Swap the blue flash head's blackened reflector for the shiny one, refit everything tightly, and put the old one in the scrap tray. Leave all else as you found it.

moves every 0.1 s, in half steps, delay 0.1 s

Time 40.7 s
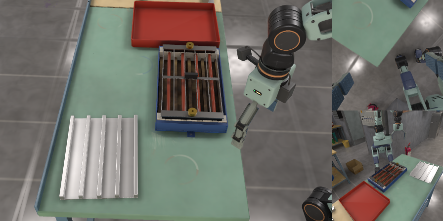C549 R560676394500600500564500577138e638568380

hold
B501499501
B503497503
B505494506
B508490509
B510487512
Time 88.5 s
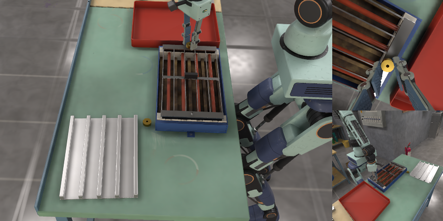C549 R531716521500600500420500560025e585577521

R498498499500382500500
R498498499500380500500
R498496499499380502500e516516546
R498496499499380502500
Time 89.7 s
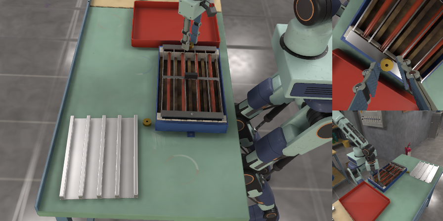C549 R531715521500600500438500421038e590581535

R500502500500548500500
R500502500499594497500
R501500498499612497500
R502500501500612500500
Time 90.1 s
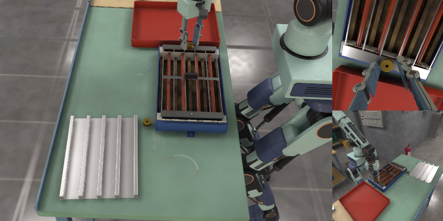C549 R531715521501600500406501465038e588579529

R500500500500614500500
R500500500500612500500
R500500500501612498500
R500498500501612498500e491494473
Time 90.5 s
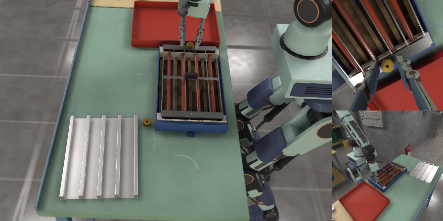C549 R531715521500600500412500547038e585577521

R500500500500614500500
R499500502500612500500
R500500500500612500500
R500500500500612500500
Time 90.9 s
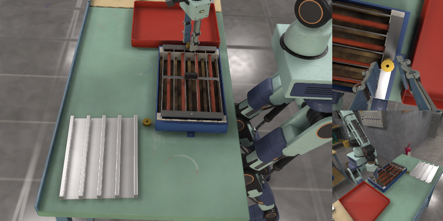C549 R531715521500600500477500597038e584575515

R502500501500612500500
R500500500498614499500
R500500500498614499500
R500500500500612500500
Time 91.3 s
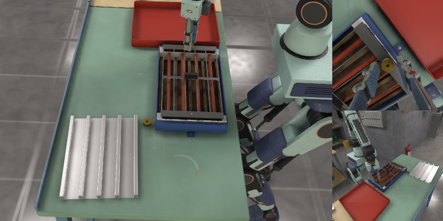C549 R531715521500600500558500581038e582575509

R500500500501610498500
R500500500501612498500
R500500500500610500500
R500500500500612500500e496500483
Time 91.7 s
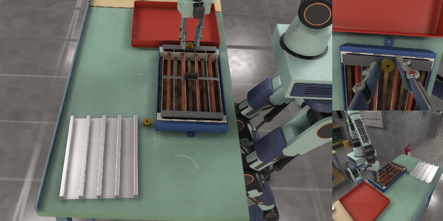C549 R531715521500600500599500511038e580575504

R500500500500612500500
R500500500500612500500
R500500500500612500500
R502500501500604500476
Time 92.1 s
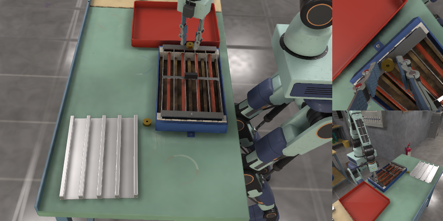C549 R531715521500600500575500433038e579575499

R500500500500566500500
R500500500
hold
hold
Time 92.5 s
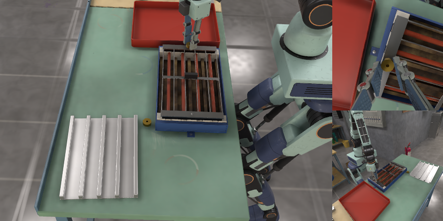C549 R531715521500600500552500415026e578575497

hold
hold
hold
R499500502500450500500
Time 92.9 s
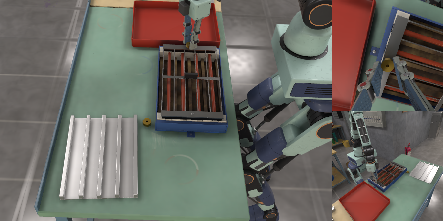C549 R531715521500600500552500415025e578575498

R499500502500400500500
R500500500500382500500
R500500500502382501500
R500500500502380501500
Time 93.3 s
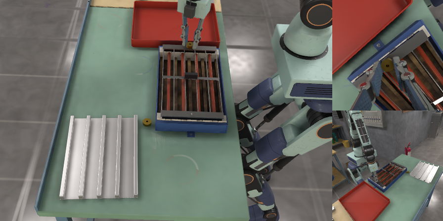C549 R531715521500600500598500478025e580575502

R499500502500380500500e509500531
R499500502499382502500
R499500502499380502500
R500500500499382502500
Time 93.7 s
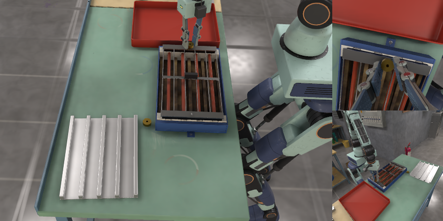C549 R531715521501600500577500563025e581575508

R500500500499380502500
R500500500499380502500
R500500500499382502500
R500500500499380502500
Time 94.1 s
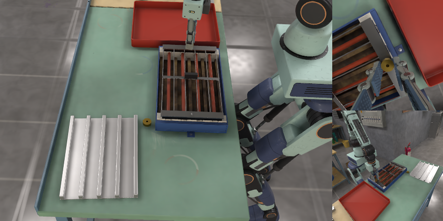C549 R531715521501600500499500600025e583575513

R500500500499380502500
R500500500499382502500e512506538
R500500500500382500500
R500500500500382500500
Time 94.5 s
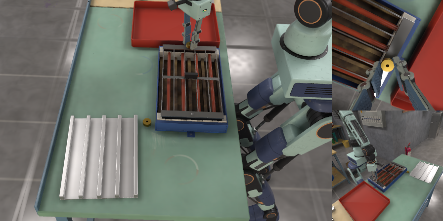C549 R531715521500600501422500562025e585576520

R500500500500380500500
R500500500500380500500
R500500500499378502500
R500498500499382502500
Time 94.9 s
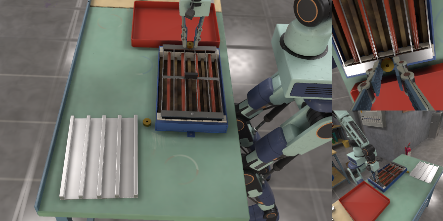C549 R531715521500600500403500477025e588578527

R500498500500380500500
R500498500500382500500
R500498500499382502500e516526554
R500498500499382502500
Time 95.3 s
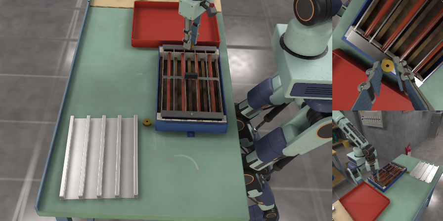C549 R531715521500600500458501409025e590583537

R500498500499390502500
R499498502499428502500
R499498502499474502513
hold
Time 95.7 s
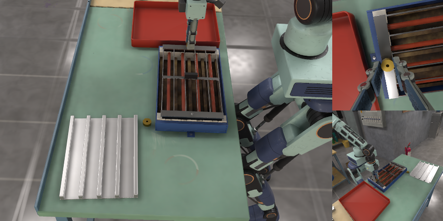C549 R531715521500600500510500401025e592586544

hold
R501500498
hold
hold
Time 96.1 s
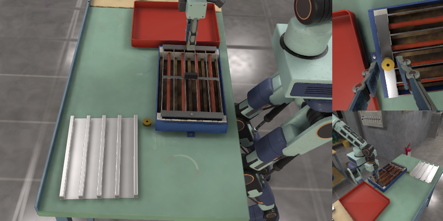C549 R531715521500600500510500400038e593586544

hold
R500500500499550497500
R500502500499598497500
R498500499500614500500
R500500500500614500500
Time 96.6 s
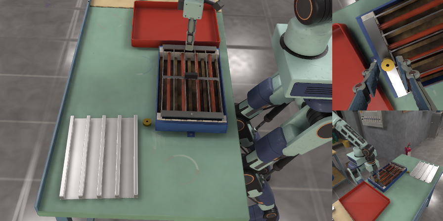C549 R531715521500600500464500407038e590582537

R500500500500616500500
R500500500500618500500
R500500500501616498500
R500500500499618497500
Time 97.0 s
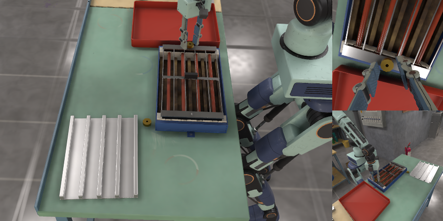C549 R531715521500600500410500457038e588579530

R500500500500616500500
R500500500500618500500e494492468
R501500498500614500500
R500500500498618499500
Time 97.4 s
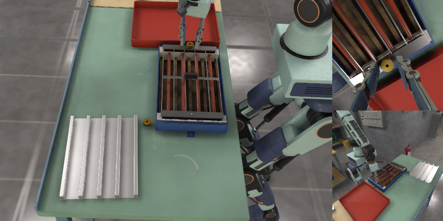C549 R531715521500600500415500553038e586576520

R500498500500614500500
R500500500501616498500
R500500500499616497500
R500500500500618500500
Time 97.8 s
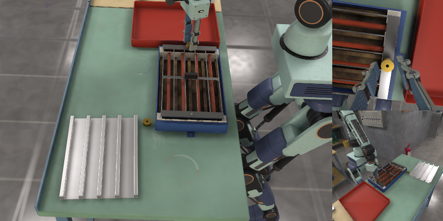C549 R531715521500600500485500599038e583575513

R500500500500618500500
R500500500500616500500
R499500502500616500500
R500500500500618500500e492498483
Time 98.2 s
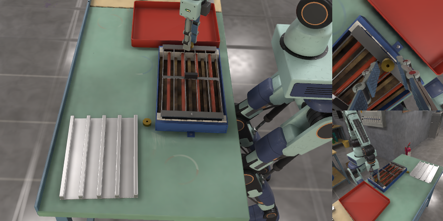C549 R531715521500600500566500575038e582575507

R500500500500618500500
R502502501500616500500
R501502498500616500500
R500500500500618500500
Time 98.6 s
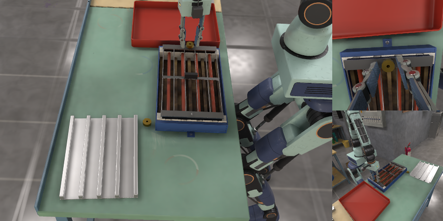C549 R531715521500600500600500497038e580574503

R500500500498618499500
R500500500498608499476
R500500500500566500500
R500500500502526501500
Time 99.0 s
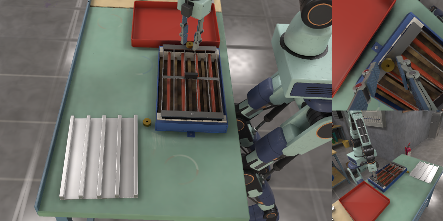C549 R531715521500600499572500430036e578575499

hold
hold
hold
hold
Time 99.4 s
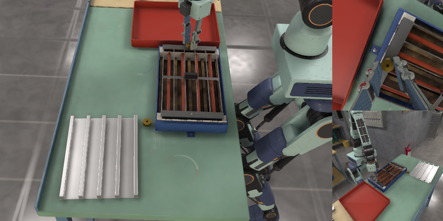C549 R531715521500600500563500422026e578575498

hold
R499500502500450500500
R499500502500400500500
R499500502500382500500
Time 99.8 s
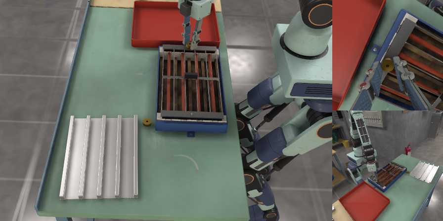C549 R531715521500600500580500440026e579574500

R499500502500378500500e513500529
R499500502500380500500
R499500502500378500500
R499500502502380501500
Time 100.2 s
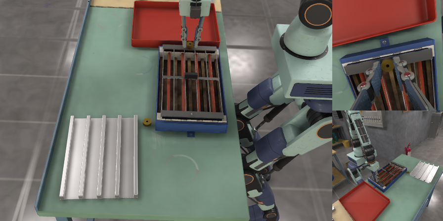C549 R531715521500600500597500525026e581575506

R499500502502380501500
R499500502500380500500
R499498502500378500500
R499498502499380502500
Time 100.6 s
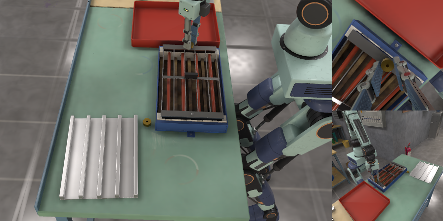C549 R531715521500600500541500591026e583575511

R499498502499378502500e511504535
R497498501499380502500
R497498501499380502500
R497498501499378502500
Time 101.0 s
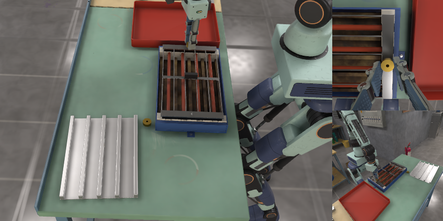C549 R531715521500600500453500588026e585576517

R497498501499382502500
R498498499499380502500
R498498499500382500500
R498498499500378500500e515512544
